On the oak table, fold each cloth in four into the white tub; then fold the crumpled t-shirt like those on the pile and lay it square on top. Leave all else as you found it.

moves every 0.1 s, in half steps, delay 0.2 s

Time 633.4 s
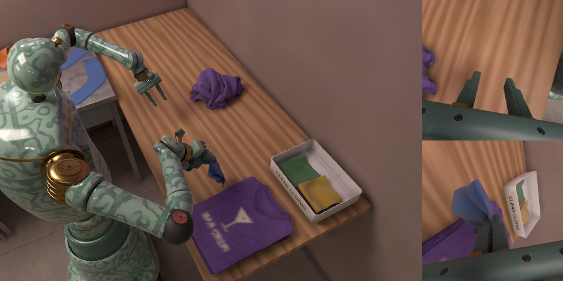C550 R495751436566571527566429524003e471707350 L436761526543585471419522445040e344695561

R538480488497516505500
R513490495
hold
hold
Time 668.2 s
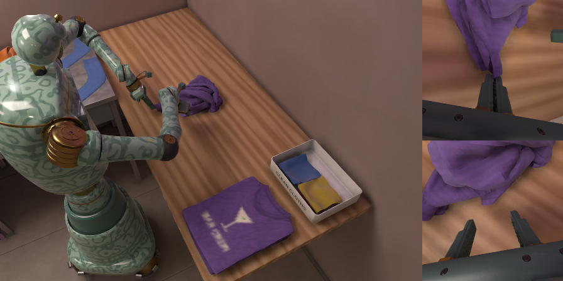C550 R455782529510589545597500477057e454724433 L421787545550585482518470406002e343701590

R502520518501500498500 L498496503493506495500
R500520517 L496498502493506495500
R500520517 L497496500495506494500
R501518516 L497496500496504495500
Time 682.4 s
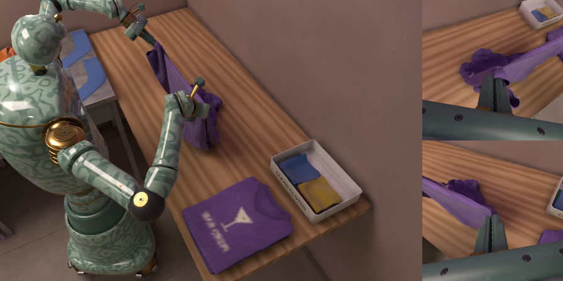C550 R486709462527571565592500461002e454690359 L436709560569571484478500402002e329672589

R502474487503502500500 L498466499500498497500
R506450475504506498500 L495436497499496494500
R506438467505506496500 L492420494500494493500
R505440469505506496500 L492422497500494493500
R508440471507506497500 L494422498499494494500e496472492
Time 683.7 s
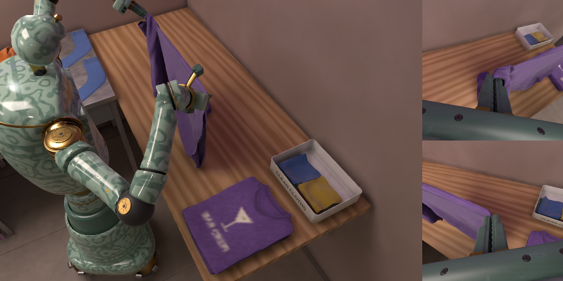C550 R490684450535564568589500454002e449683353 L434676559576564489486500401002e327663587

B497500500
B488500500
L497500500 B476500500
B465500501
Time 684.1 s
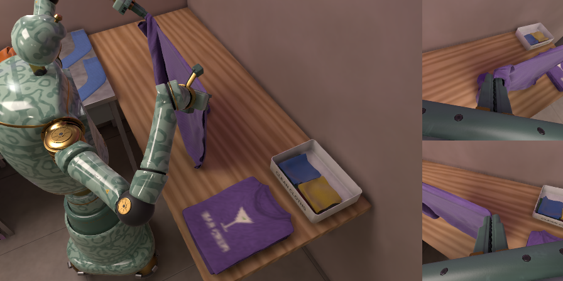C550 R489684450535564568589500454002e449683352 L433676558576565489486500401002e327663587

B455500501
B445500501
B438500501
B435500502
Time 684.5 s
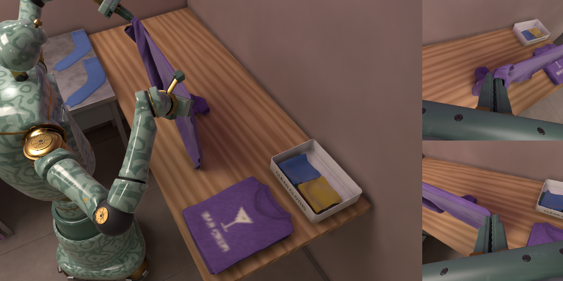C550 R475684443535564568589500454002e437683346 L419676551576564490486500401002e314663580

R497498498500502500500 B433500502
B433500501
B436500501
R500500497 B441500501
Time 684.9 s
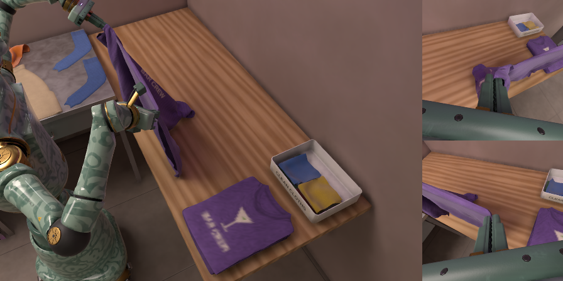C550 R450683431535564568589500454002e413683335 L393676539576564490487500401002e290663568

B449500501
B458500501
B469500501
B481500501
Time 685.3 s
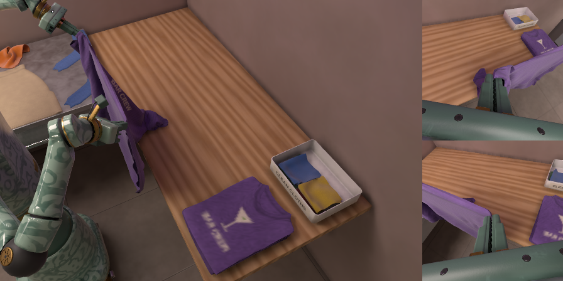C550 R428683420535564569589500454002e391683324 L372675528576564490487500401002e267663557

hold
hold
hold
hold
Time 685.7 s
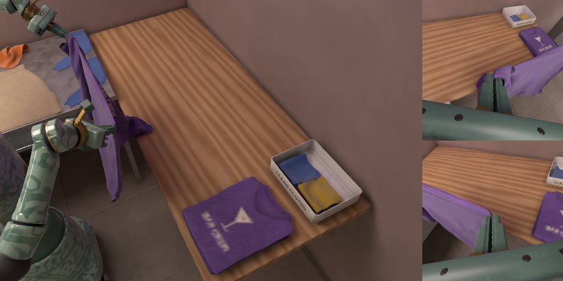C550 R423683417535564569589500455002e384683320 L366676525576564490487500401002e259663553

hold
hold
hold
hold
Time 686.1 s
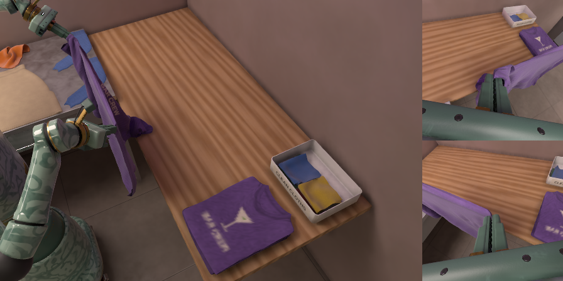C550 R423683417535564569589500455002e384683320 L366676525576564490487500401002e259663553

hold
R498498499500500500500 L498498499
hold
hold
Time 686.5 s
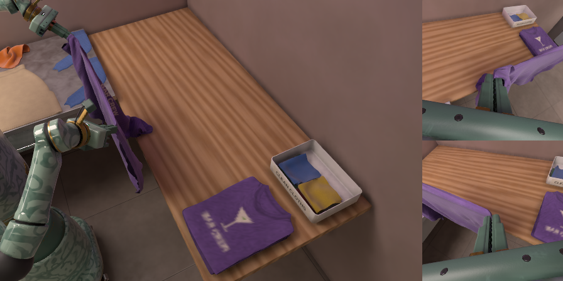C550 R423683417535564569589500455002e384683320 L366676526576564490487500401002e259663553

hold
R498500499
hold
hold
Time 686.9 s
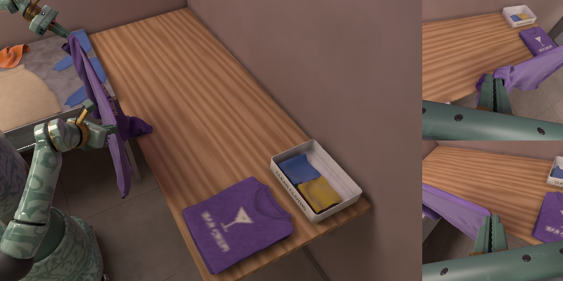C550 R423683418534564569589501455002e384683320 L366676525576564490487500401002e259663553

hold
hold
hold
hold
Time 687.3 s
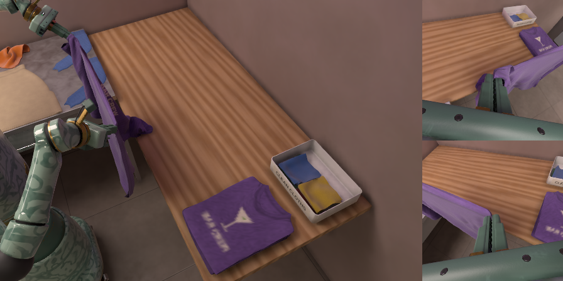C550 R423683418534564569589501455002e384683320 L366676525576564490487500401002e259663553

hold
hold
hold
hold
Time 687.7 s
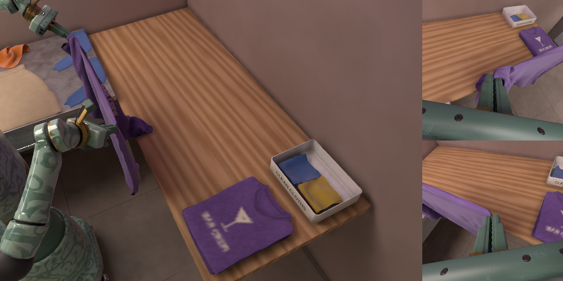C550 R423683418534564569589501455002e384683320 L366676525576564490487500401002e259663553

hold
hold
hold
hold
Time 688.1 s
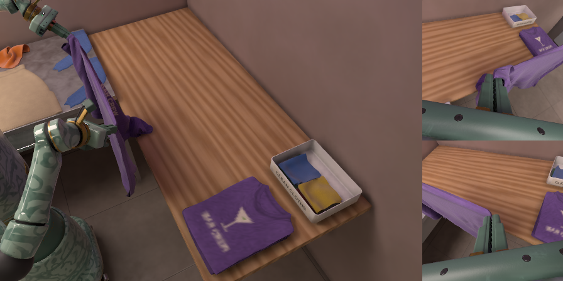C550 R423683418534564569589501455002e384683320 L366676525576564490487500401002e259663553

hold
hold
hold
hold
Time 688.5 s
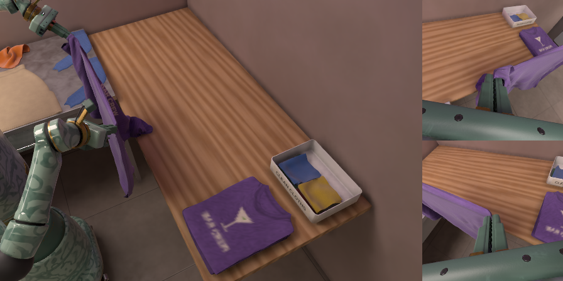C550 R423683418534564569589501455002e384683320 L366676525576564490487500401002e259663553

hold
hold
hold
hold
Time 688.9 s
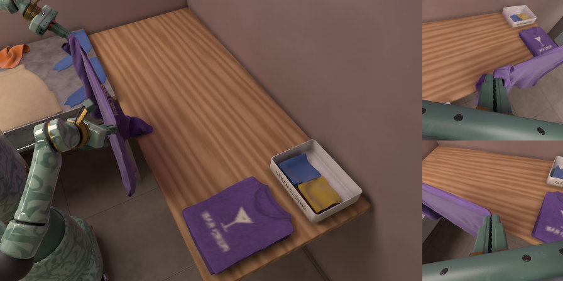C550 R423683418534564569589501455002e384683320 L366676525576564490487500401002e259663553

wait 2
B498500500
B489500500
B474500500
B461500500
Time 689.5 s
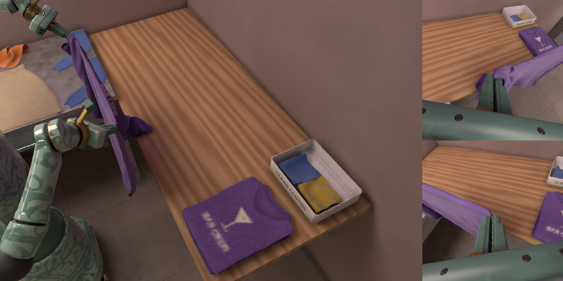C550 R423683418534564569589501455002e384683320 L366676525576564490487500401002e259663552

B455500500
B458500500
B470500500
hold
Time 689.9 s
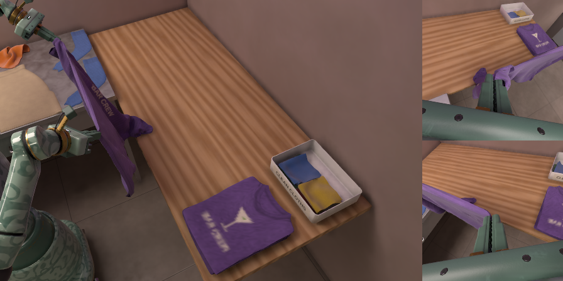C550 R410683411534564569589501455002e371683313 L353675518576564490487500401002e246663546

hold
L508502503
hold
R493496495 L492496497
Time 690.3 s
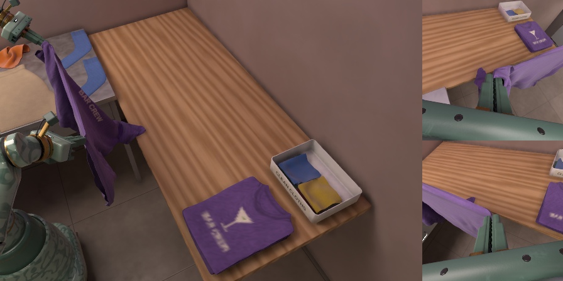C550 R403683407534564569589501455002e364683310 L347676515576564490487500401002e240663542

hold
R502500501
hold
hold
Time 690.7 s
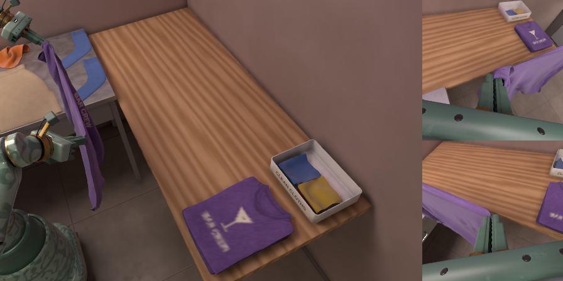C550 R403683407534564569589501455002e364683310 L346675515576564490487500401002e240663542

hold
hold
hold
hold
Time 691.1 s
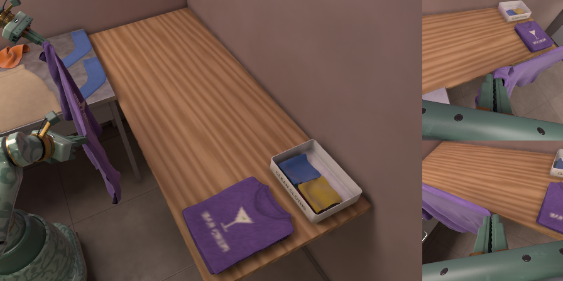C550 R403683407534564569589501455002e364683310 L347675515576564490487500401002e240663542

hold
hold
hold
hold
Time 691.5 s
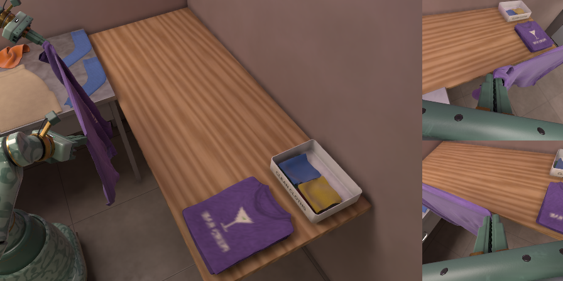C550 R403683407534564569589501455002e364683310 L347675515576564490487500401002e240663542

hold
hold
hold
hold
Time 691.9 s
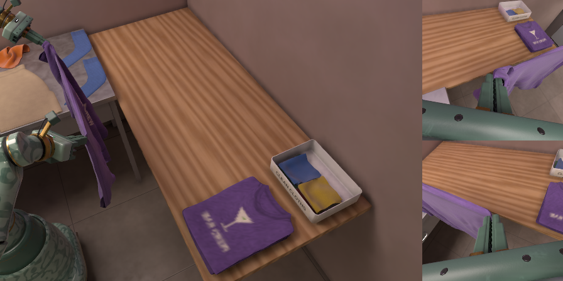C550 R404683407534564569589501455002e364683310 L347675515576564490487500401002e240663542

hold
hold
hold
hold
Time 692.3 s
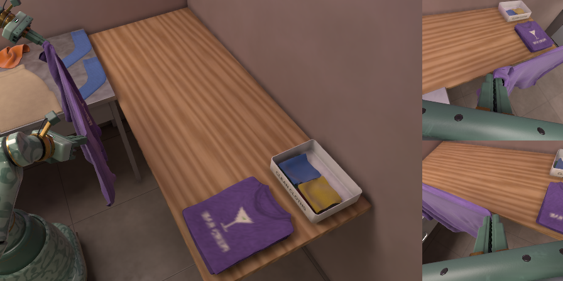C550 R403683407534564569589501455002e364683310 L347675515576564490487500401002e240663542

hold
hold
hold
hold
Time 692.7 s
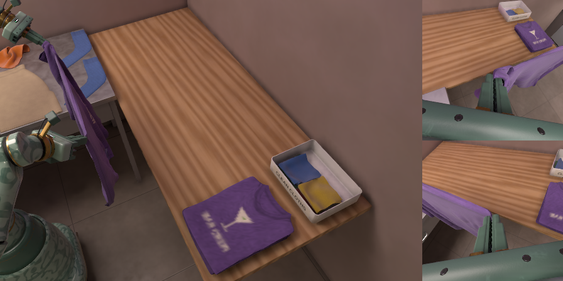C550 R403683407534564569589501455002e364683310 L347675515576564490487500401002e240663542

hold
hold
hold
hold
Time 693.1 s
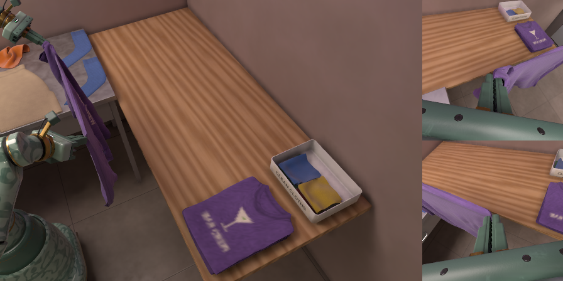C550 R403683407534564569589501455002e364683310 L347675515576564490487500401002e240663542

hold
hold
hold
hold
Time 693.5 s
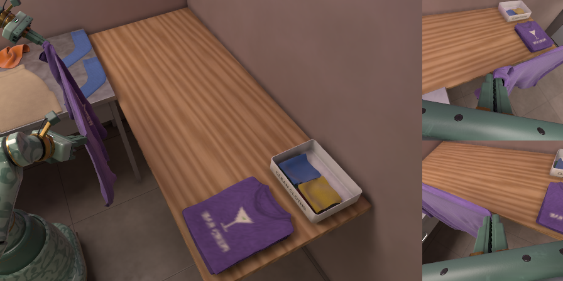C550 R403683407534564569589501455002e364683310 L347675515576564490487500401002e240663542

hold
hold
hold
hold
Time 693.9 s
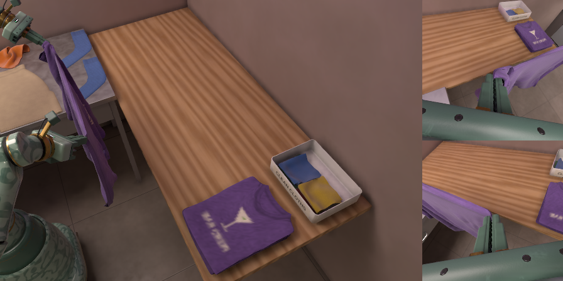C550 R403683407534564569589501455002e364683310 L347675515576564490487500401002e240663542

hold
hold
hold
hold
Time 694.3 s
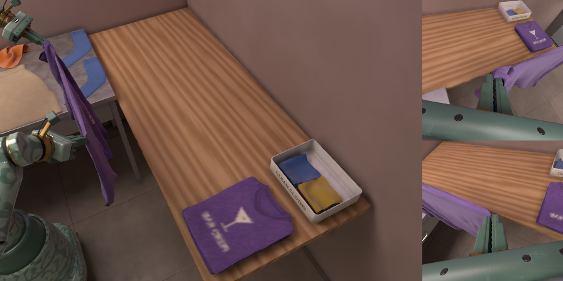C550 R403683407534564569589501455002e364683310 L347675515576564490487500401002e240663542

hold
hold
hold
hold
